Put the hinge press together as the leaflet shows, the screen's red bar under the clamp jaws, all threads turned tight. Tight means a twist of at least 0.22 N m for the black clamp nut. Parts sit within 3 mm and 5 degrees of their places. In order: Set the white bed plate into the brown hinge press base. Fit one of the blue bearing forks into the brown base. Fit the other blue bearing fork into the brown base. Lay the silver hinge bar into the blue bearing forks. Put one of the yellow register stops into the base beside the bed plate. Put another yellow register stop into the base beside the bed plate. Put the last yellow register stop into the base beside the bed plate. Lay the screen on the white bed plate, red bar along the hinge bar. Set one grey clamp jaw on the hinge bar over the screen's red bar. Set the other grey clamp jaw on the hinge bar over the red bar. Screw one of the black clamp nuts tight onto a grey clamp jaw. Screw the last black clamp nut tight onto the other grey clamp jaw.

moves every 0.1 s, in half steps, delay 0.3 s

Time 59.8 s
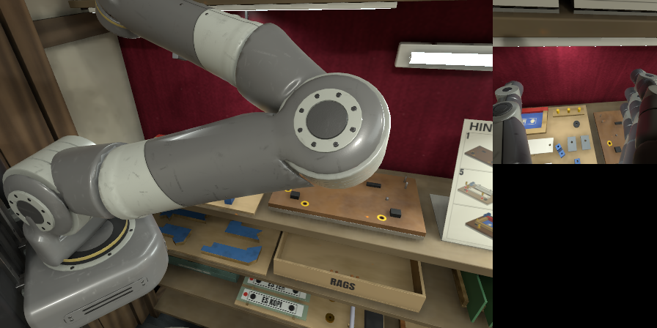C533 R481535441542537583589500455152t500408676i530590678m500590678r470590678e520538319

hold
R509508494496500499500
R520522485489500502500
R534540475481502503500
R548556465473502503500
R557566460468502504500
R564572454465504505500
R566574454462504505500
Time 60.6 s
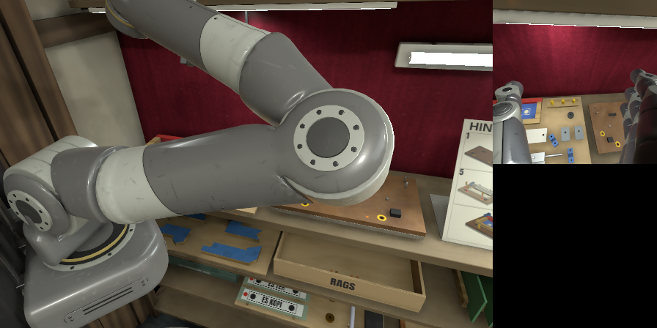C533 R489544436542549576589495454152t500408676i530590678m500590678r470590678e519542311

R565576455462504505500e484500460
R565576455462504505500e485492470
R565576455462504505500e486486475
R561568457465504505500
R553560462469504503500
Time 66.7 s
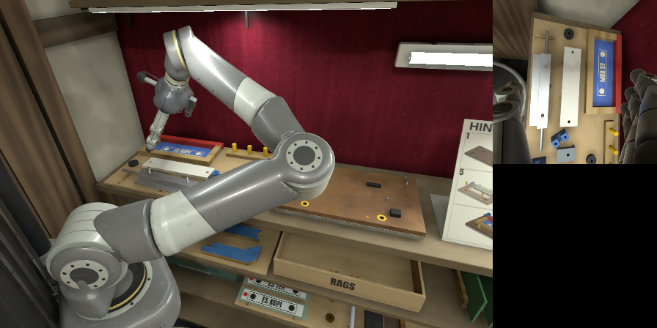C533 R435596455461584537533476591152t500408676i530590678m500590678r470590678e521576361

R499512504495500497500t500508500i500492500m500492500r500492500
R499528509490502490500t500512500i500488500m500488500r500488500
R497544515487504484500i500489500m500489500r500489500
R497556518482504480500t500509499i500490499m500490499r500490499e475460543
R498564520480504476500t500507499i500489499m500489499r500489499e468456553
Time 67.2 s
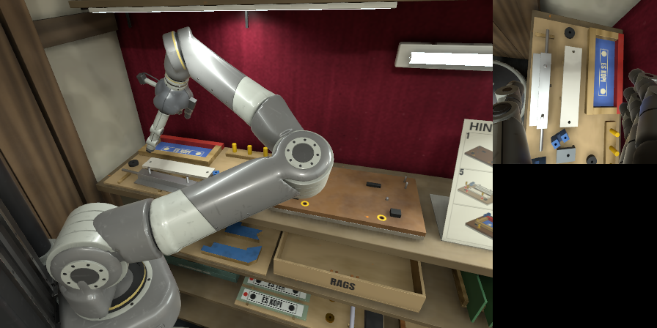C533 R435598456463586535533478592151t500412677i530586679m500586679r470586679e521576362

R497568522478504475500t500507500i500489500m500489500r500489500e462454559
R496568519477506474500t500507500i500488500m500488500r500488500e455456564
R498566520478506475500t500507500i500487500m500487500r500487500e451462566
R496562519482504477500t500508500i500488500m500488500r500488500e451470563
R497554515485504480500t500508499i500488500m500488500r500488500e457480555
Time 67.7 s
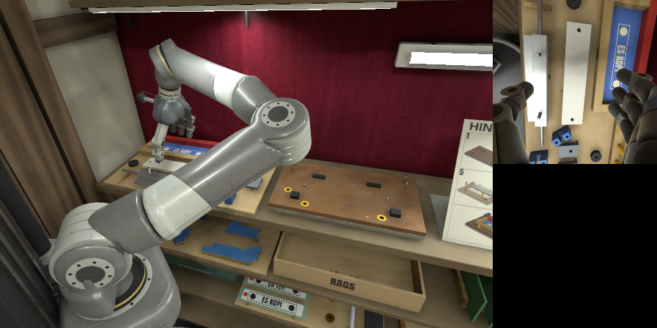C533 R435615461482597518533488594120t500425676i530568678m500568678r470568678e514565374

R498542510490502486500t500509499i500488500m500488500r500488500e473494539
R501532506496502492500t500510500i500488500m500488500r500488500
R500518500t500511500i500495500m500495500r500495500
R500506500t500512500i500495500m500495500r500495500
Rt500513500i500497500m500497500r500497500
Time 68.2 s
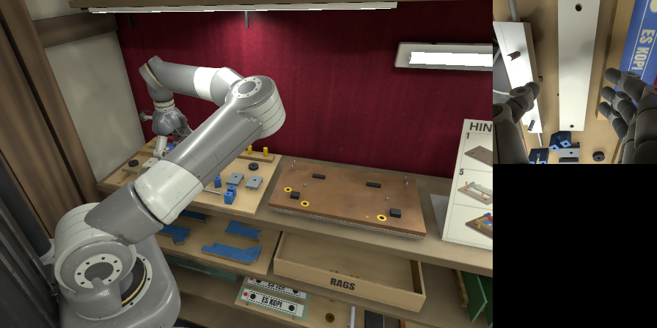C533 R434630465500600503535497594090t500436676i530549678m500549678r470549678e502559390

Rt500513500
Rt500501500i500499500m500499500r500499500
Rt500506500i500495500m500495500r500495500
R500498500t500503500i500499500m500499500r500499500
Rt500505500
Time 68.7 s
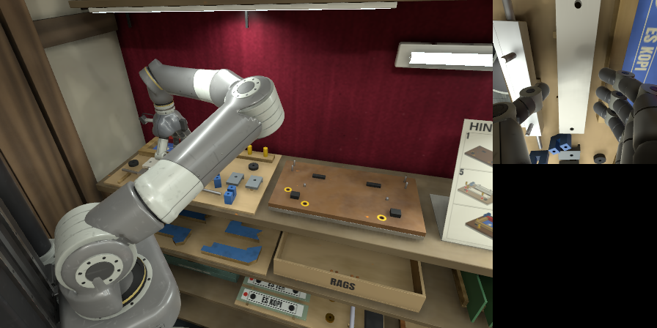C533 R435632465501600503536497593070t500450676i530543678m500543678r470543678e502559391

R498498499t500504500i500499500m500499500r500499500
Rt500512498i500494499m500494499r500494499
Rt500502500i500501500m500501500r500501500
Ri500502500m500502500
Re495488497
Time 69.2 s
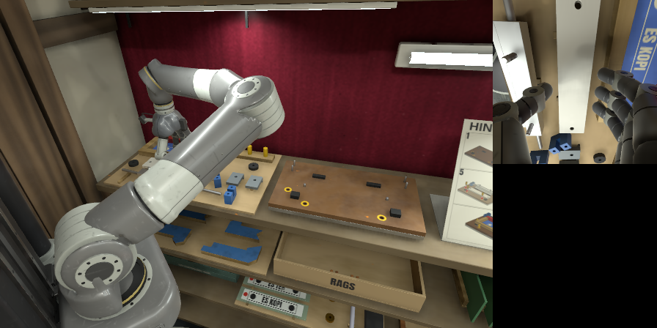C533 R434631465501600504536496593061t500456676i530540678m500540678r470540678e502559391

Re485464490
R501498498e477446484
Re473442483
Re470444484
R500500500e465444483
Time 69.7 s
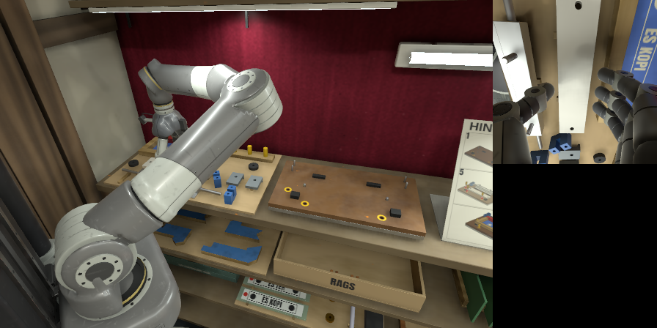C533 R434631465501600503536496593062t500456676i530541678m500541678r470542678e499552389

Re463444484
Re461448485
Re459450486
Re456454486
Re455456488
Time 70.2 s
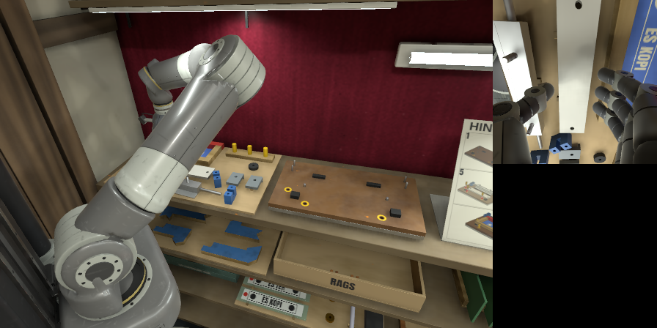C533 R434631465501600503536496593062t500456676i530542678m500542678r470542678e491539385

Re452458488
Re451460490
Re451464490
Re451468493
Re451472493
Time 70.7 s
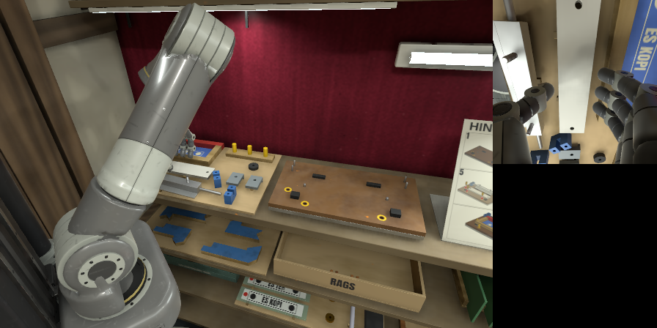C533 R434631465501600503536496593062t500456676i530542678m500542678r470542678e476524381

Re451474493
Re453476494
Re455480495
Re456482496
Re458484497
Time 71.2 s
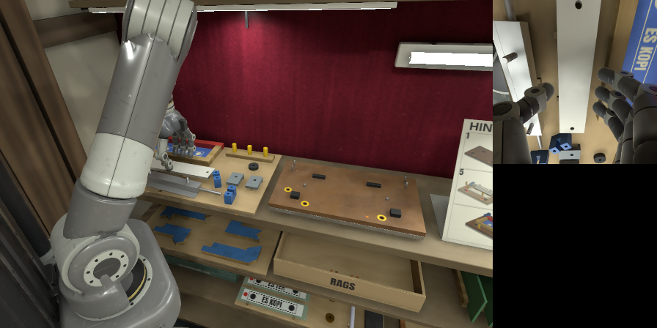C533 R434631465501600504536496593062t500456676i530542678m500542678r470542678e465518380

Re460486499
Re461488497
Re462490498
Re464492499
Re467494499
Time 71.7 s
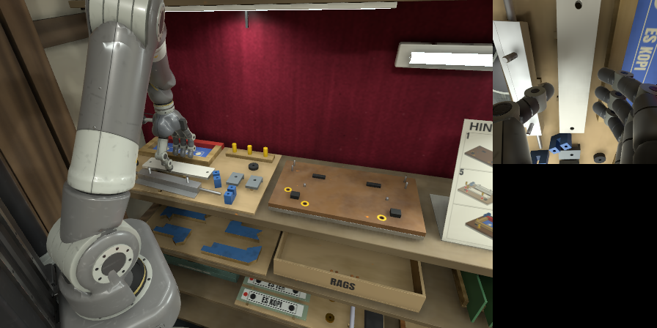C533 R434631465501600503536497593062t500456676i530542678m500542678r470542678e451512379

Re468494500
Re468494500
Re470496501
hold
hold
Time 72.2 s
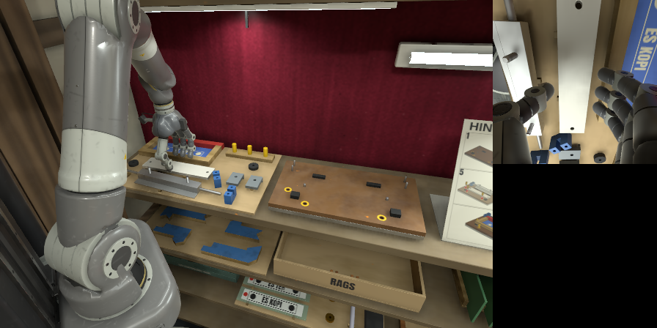C533 R435631465501600503536496593062t500456676i530542678m500542678r470542678e444511378

hold
hold
hold
R500510500
R498522499500498500500
R500526497
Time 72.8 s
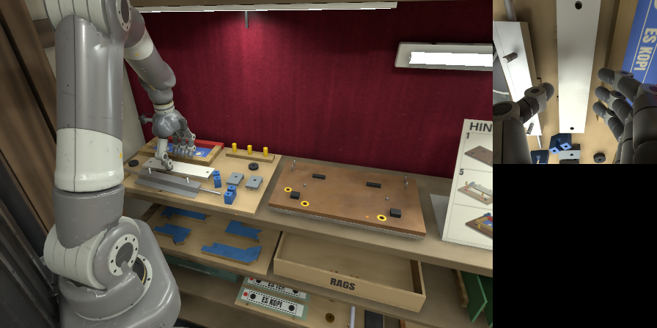C533 R435631465501600504536496593062t500456676i530542678m500542678r470542678e440510378

R501522498
R500518500
R500518500
R500512500
hold
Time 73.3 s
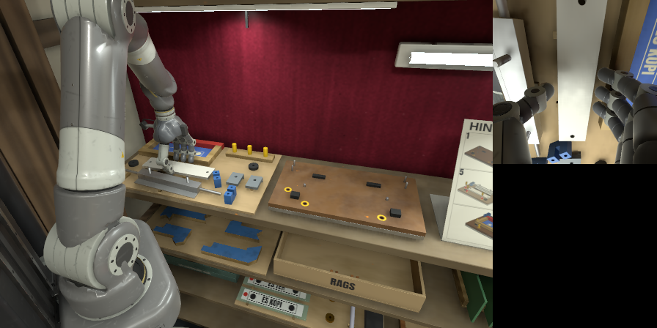C533 R434637464501600503535497594062t500456676i530542678m500542678r470542678e441511381

hold
Rt500504500i500496500m500496500r500496500
Rt500505500i500495500m500495500r500495500
Rr500495500
Rt500505500i500501500m500495500r500495500
Ri500498500m500498500r500498500
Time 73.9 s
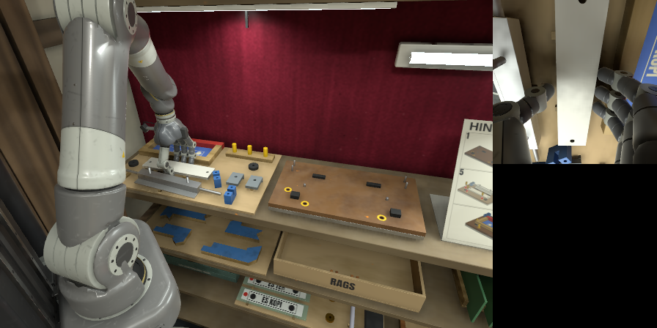C533 R434639465501600504535496594058t500458676i530539678m500539678r470539678e441512382

Rt500515497i500492499m500493499r500493499
Rt500525493i500486497m500487497r500487497
Rt500528491i500486497m500485497r500485497
Rt500529491i500484497m500484496r500484496
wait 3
R501478498
R503458500
R509444497
R520442492
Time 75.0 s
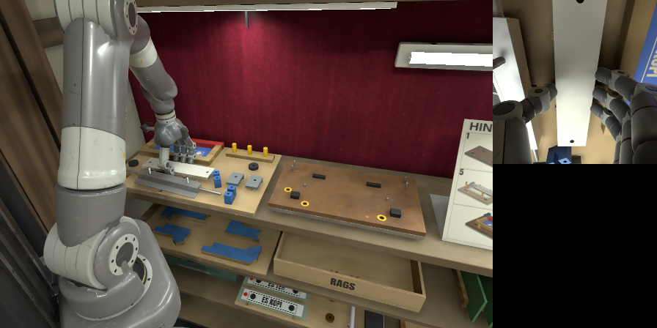C533 R434639464501600504535496594052t500462676i530537678m500537678r470537678e441512382

R539450486
R558462480
R577478473
R591492468
R596498467
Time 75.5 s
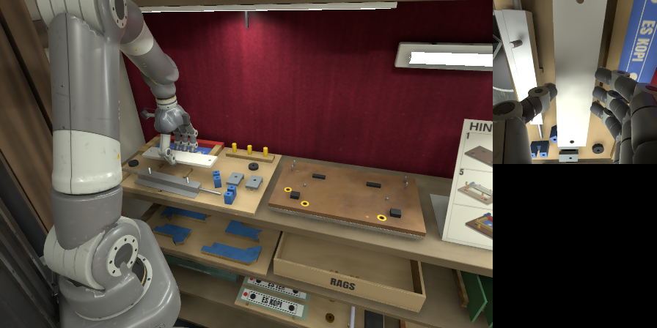C533 R439626463501600504535496594052t500462676i530537678m500537678r470537678e440508374

R596498467498500499500
R594498466
R594500466
R596500464
R594498466
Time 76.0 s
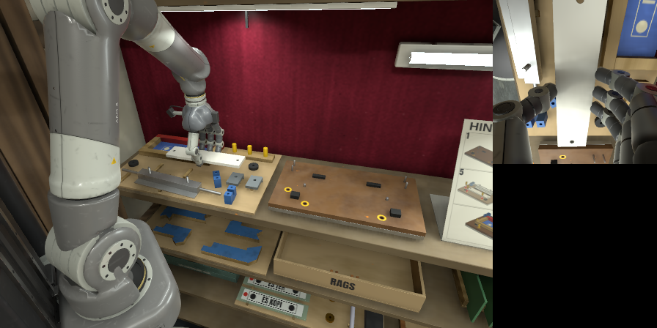C533 R464623454501600504535496594052t500462676i530537678m500537678r470537678e444507367

R596498467
R596498467
R596500467
R594498466500498500500
R594500466
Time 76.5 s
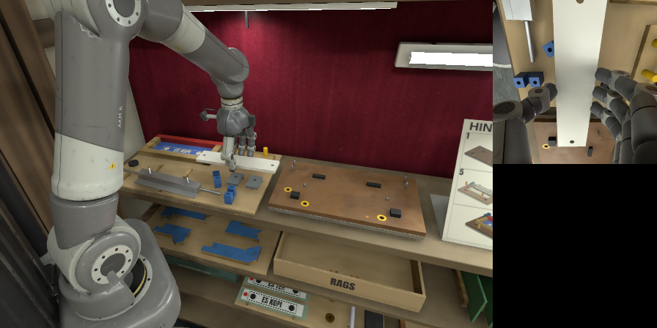C533 R490623445501600503535497594052t500462676i530537678m500537678r470537678e450507365

R596498467
R594498466
R596498464
R596500467e539520510
R596500467
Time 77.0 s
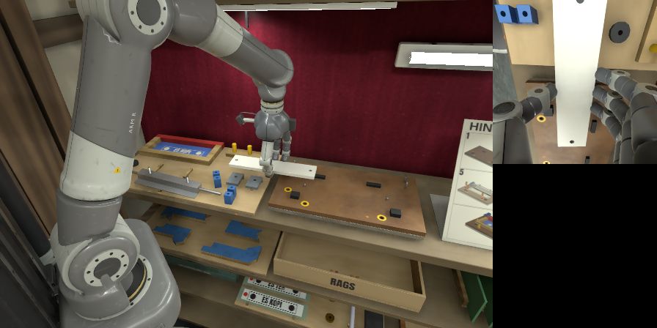C533 R519623435500600503534497594052t500462676i530537678m500537678r470537678e462511366

R595500469
R594498466
R592500466
R588504469
R569520475
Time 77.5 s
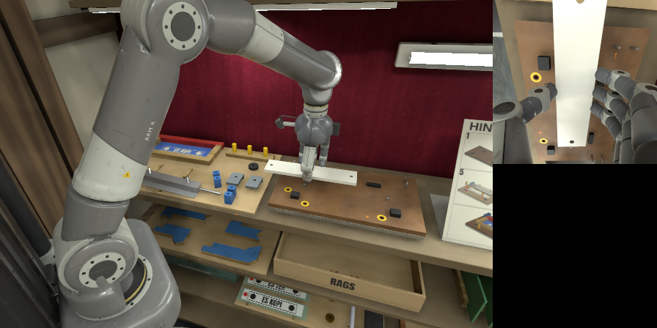C533 R544623427500600503534497594052t500462676i530537678m500537678r470537678e472516368

R545536485
R522538493
R507532497
R500518500
hold
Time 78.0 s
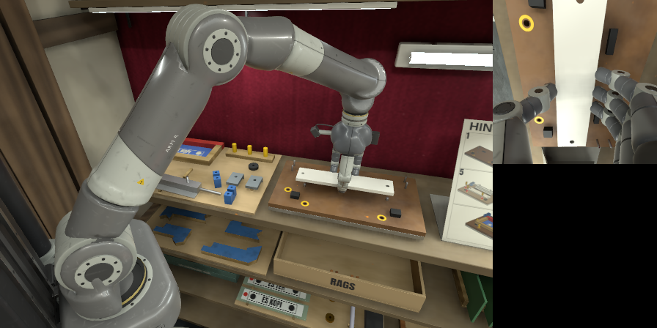C533 R564627419500600503534497594052t500462676i530537678m500537678r470537678e485525369

hold
hold
R500502500
R499506502
R497510500
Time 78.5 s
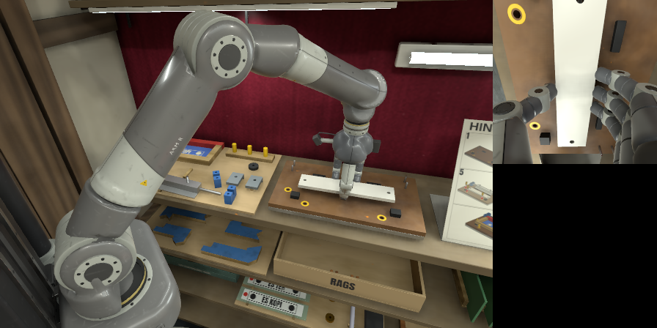C533 R565632419501600503534497594052t500462676i530537678m500537678r470537678e486526369

R498512499
hold
hold
hold
R500504500t500514497i500492499m500492499r500492499
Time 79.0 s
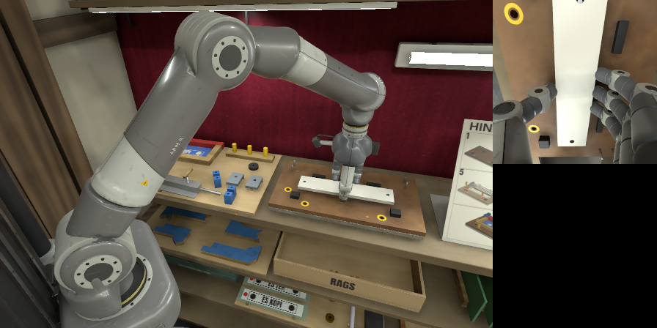C533 R565634419501600503534497594052t500462675i530537678m500537678r470537678e487526370

Rt500499500i500499500m500499500r500499500
R500504500503500500500t500498500i500501500m500501500r500501500
Rt500497500i500503500m500502500r500502500
Rt500496500i500504500m500504500r500504500
Rt500493501i500506500m500506500r500506500
Rt500492501m500505500
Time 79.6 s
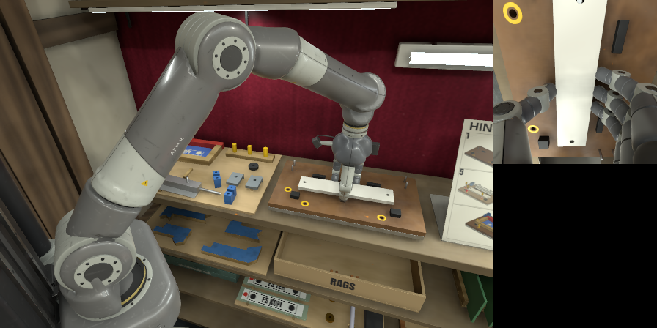C533 R565634419501600503534497594055t500460675i530538678m500538678r470538678e487527370

Rt500492501i500503500m500503500r500503500
Rt500492501
Rt500492501
R498494499
R498476499
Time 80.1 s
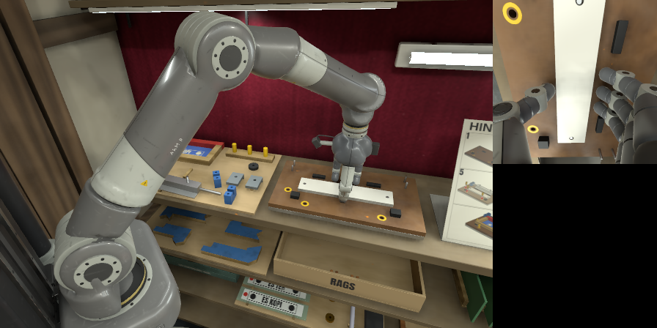C533 R565634419501600504534496594064t500457675i530544678m500544678r470544678e487526370

R492460501t500499500
R477454508t500503500
R468462514
R471476514t500503500
R480490508
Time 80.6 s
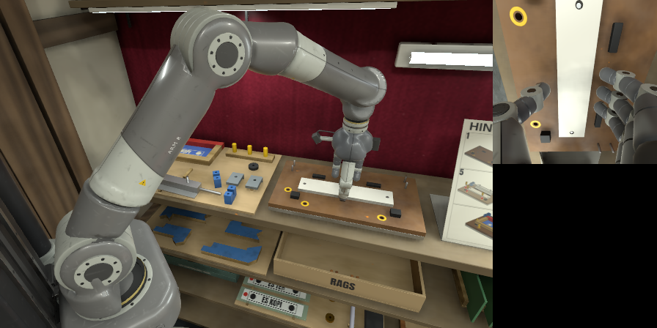C533 R564629419501600504534496594071t500450676i530544678m500544678r470544678e485525369

R492496504
hold
R500500500
hold
Rt500499501i500504501m500502501r500504501
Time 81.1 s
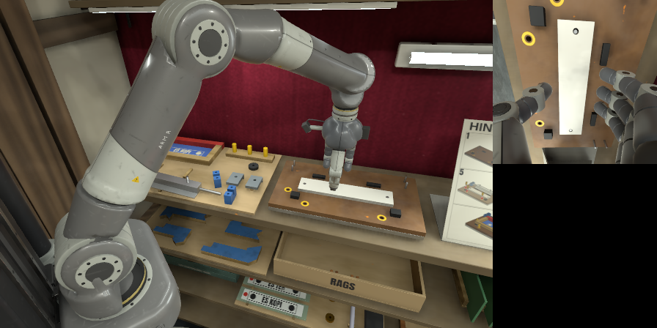C533 R558623422501600504534496594068t500453676i530544678m500544678r470544678e480521368

Rt500487504i500519501m500513503r500519501
Rt500470504i500554495m500529503r500554495
Rt500459499i500562488m500539499r500562488
Rt500465496i500557479m500532497r500557479
Rt500479495i500527486m500520496r500532482
Ri500515488r500517487
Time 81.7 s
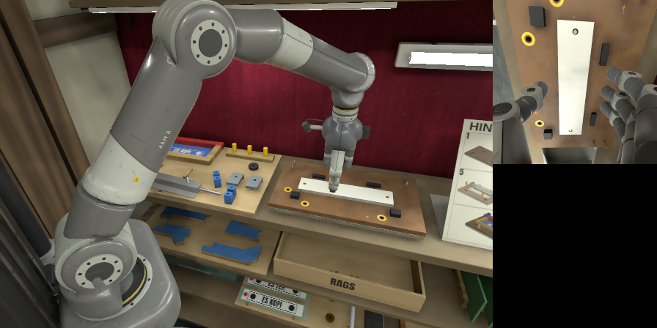C533 R558623422501600504534496594105t500435681i530578680m500564682r470578680e480521368

Ri500508493
hold
R494494501503502500500t500507499m500491500
R486484502506504499500t500512500m500488500
R469480505511508495500t500511500m500488500
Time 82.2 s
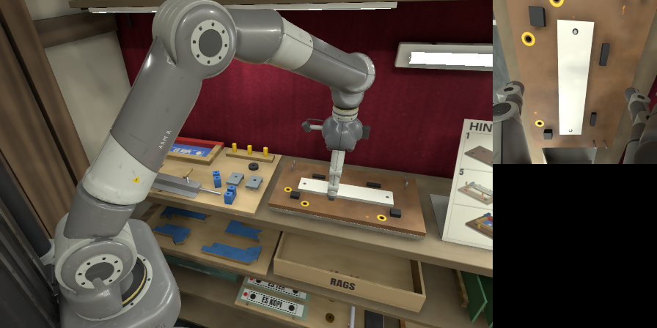C533 R558623422501600504534496594152t500409676i530622659m500590678r470623658e480521368

R451490507520514492500t500510500m500489500
R437500510527518489500t500508500m500489500
R429502511530518489500t500507500m500489500
R424502515531520490500t500506500m500489500
R421502516531520490500t500506499m500489500
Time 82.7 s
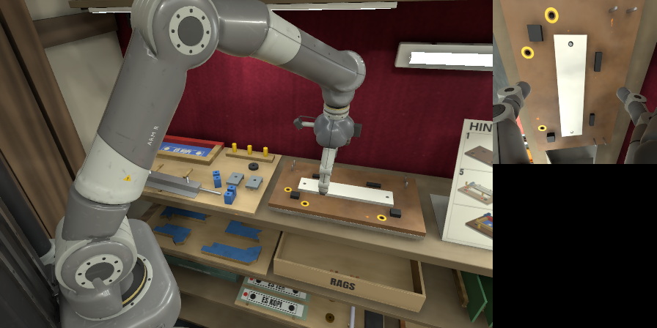C533 R552621424505599513540486591132t500421676i530624657m500576678r470624657e472515363

R417502518531522495500t500507499m500488500
R411504519530524499500t500508499m500488500
R406504520527524507500t500509500m500488500
R403504520524524514500t500509500m500488500
R402504525520524521500t500509500m500488500
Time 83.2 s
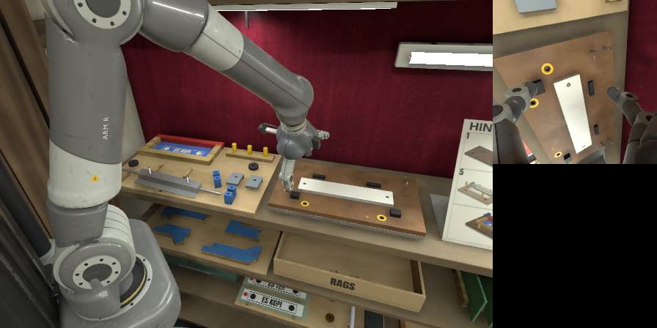C533 R531621429519590538554458573105t500430676i530624657m500559678r470624657e451505352

R401502526513524526500t500510500m500488500
R402502525508524527500t500510500m500488500
R405502524503524527500t500510500m500488500
R408502524499526526500t500511500m500495500
R411502523494526525500t500512500m500494500
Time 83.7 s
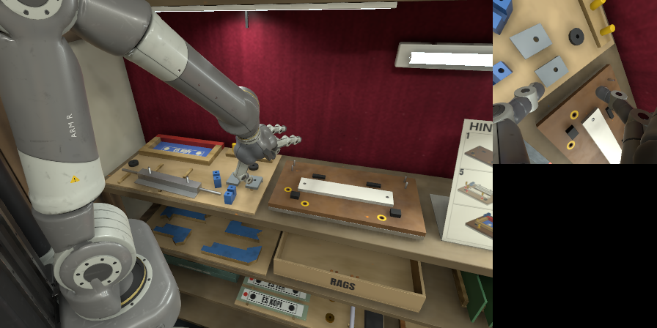C533 R504622435518584551576455547076t500442676i530624657m500541678r470624657e436502346

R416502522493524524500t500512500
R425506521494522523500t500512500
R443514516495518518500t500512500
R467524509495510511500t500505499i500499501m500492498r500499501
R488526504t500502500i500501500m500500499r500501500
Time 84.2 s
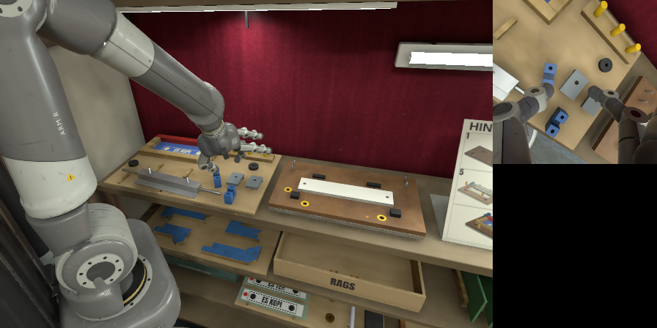C533 R478623441510588546593475526049t500457676i530624657m500529678r470624657e427502344

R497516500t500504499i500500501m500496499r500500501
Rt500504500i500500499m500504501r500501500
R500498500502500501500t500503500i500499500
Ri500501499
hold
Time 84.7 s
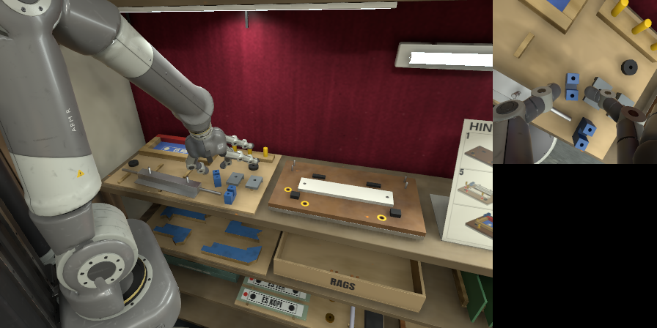C533 R470628443507590542597484518036t500466676i530625657m500525677r470625656e430502346

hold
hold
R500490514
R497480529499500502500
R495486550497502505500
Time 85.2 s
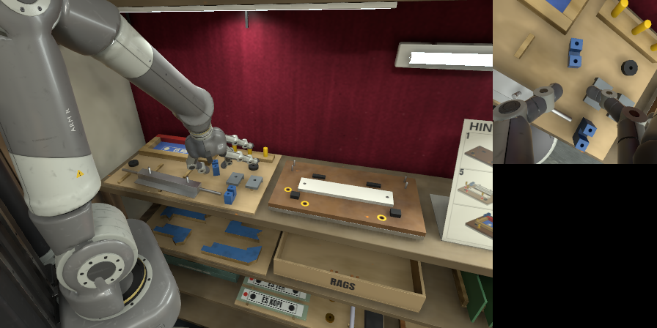C533 R470628443506590543597485518035t500469676i530625657m500528678r470625657e430502346

R494498561497502508500
R496512551498502506500
R497518529
R498512510
hold
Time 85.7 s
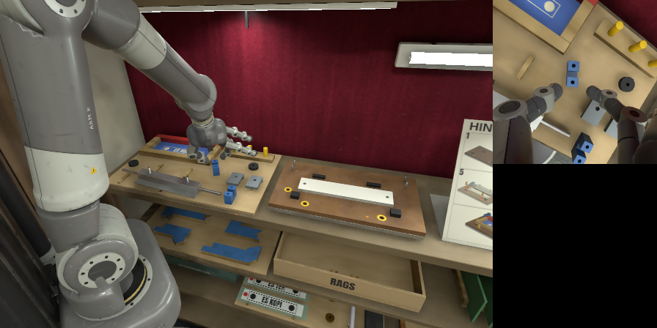C533 R469626456503591541598489517035t500469676i530625657m500528678r470625657e440503353

hold
hold
hold
hold
R500500500
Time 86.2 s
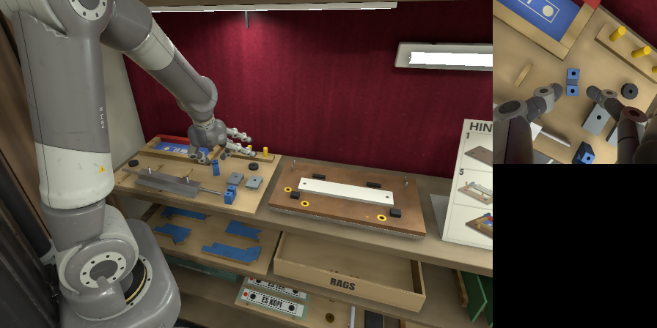C533 R468628457503591541598489517035t500469676i530625657m500528678r470625657e442504355

R500502500
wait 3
R498510510
R496520519
R499528519
R499530509502502501500
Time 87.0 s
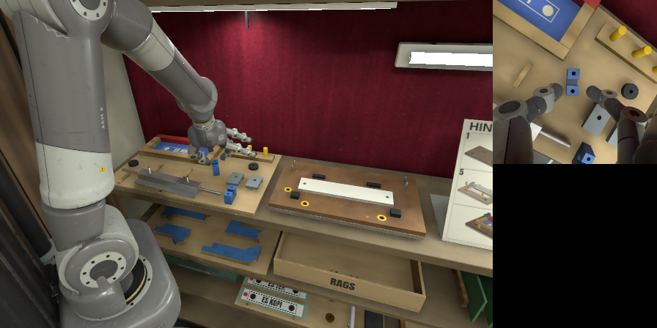C533 R468628457503591541598489517035t500469676i530625657m500528678r470625657e442504355

R499526504
R499522502500500500500
R498512499
hold
hold
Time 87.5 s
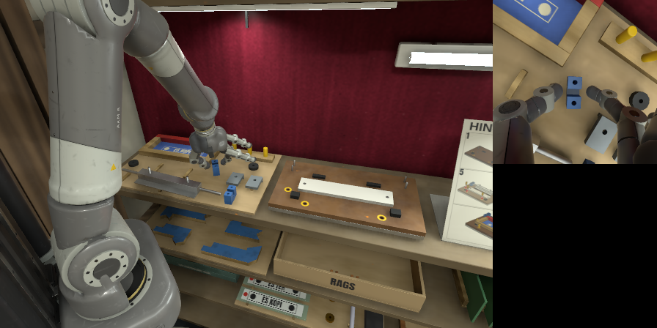C533 R468636461503591542598490517035t500469676i530625657m500528678r470625657e448506361

Rt500504500m500496500
Rt500512500m500488500
Rm500488500
Rt500501500m500498500
Rt500504499i500497503m500494498r500497503
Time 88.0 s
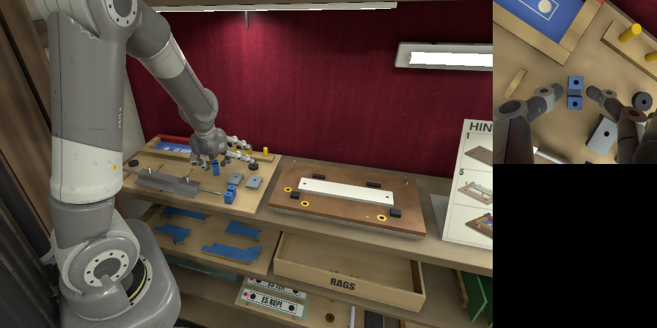C533 R468637461503591541598490517029t500473676i530625657m500524678r470625657e448506362

Rt500506498i500493506m500490496r500493506
Rt500508498i500493506m500488496r500493506
Rt500505499i500492506m500494498r500492506
Rt500503499i500492506m500496499r500492506
Ri500492506r500492506
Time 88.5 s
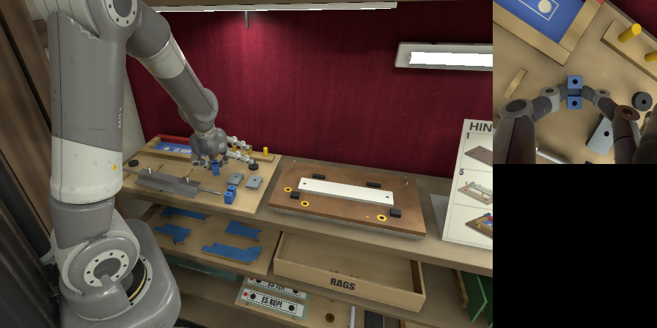C533 R468637461503591541598490517016t500478676i530621660m500517677r470621660e448506362

Ri500492505r500493505
R503498500
R506482499r500498501
R514466498502504501500
R539466493503510500500
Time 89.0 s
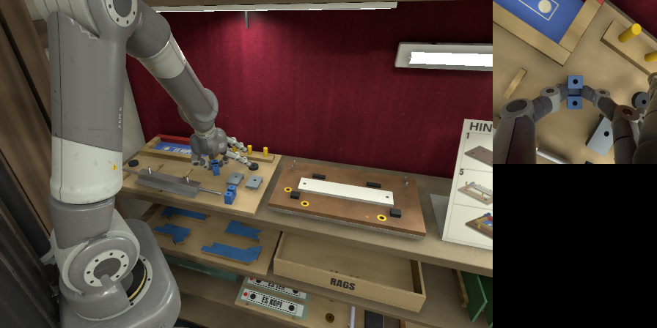C533 R468636461503591541598490517016t500479676i530608669m500518678r470609669e448506362

R567474491504516498500r500499501
R587482490506520499500
R597484490507522497500
R598486488504522498500r500500499
R597486487501522498500m500495498r500501499e527504499
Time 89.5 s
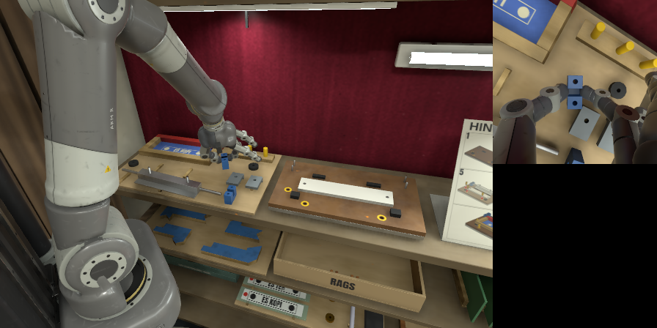C533 R482629459508590544599489505016t500479676i530607670m500518678r470608670e447505357

R600486487500522500500r500501499
R601486488500522500500r500499500
R597488490496522502500
R595486490496522502500
R588486489496522502500
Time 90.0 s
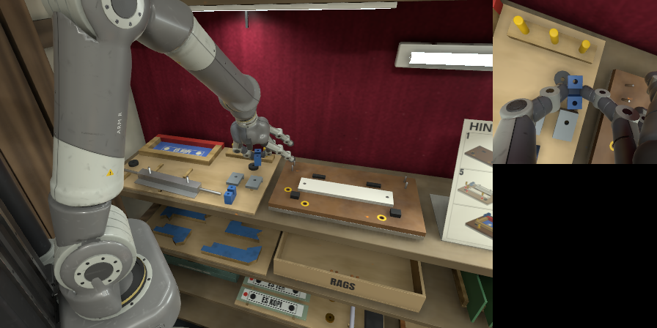C533 R507625456516589543598489486016t500479676i530607670m500517678r470609669e453506357

R576490489496518502500
R551502494496512502500
R528514498499506502500
hold
R503502500
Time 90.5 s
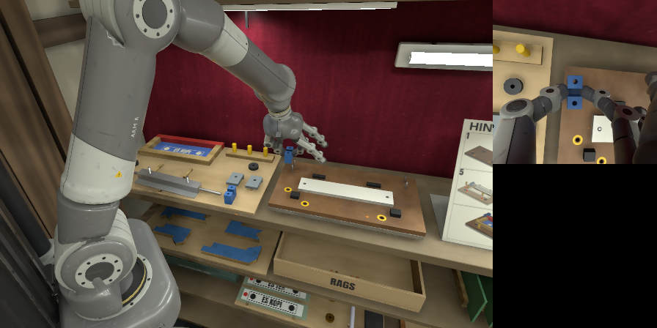C533 R530623453521591536594491469016t500479676i530607670m500517678r470607670e462510361

hold
hold
R500500500500504500500
R498502499499508502500
R498506499
